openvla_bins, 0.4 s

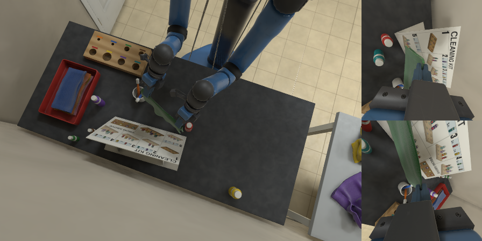R -149 -121 944, -38 54 75, -58 49 -65, 5. L -6 14 917, -38 54 75, -59 49 -65, 5. Base. Camera 1188, 0 -18 -98

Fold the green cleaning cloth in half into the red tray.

128 128 128 128 128 128 0 128 128 128 128 128 128 0 129 111 122
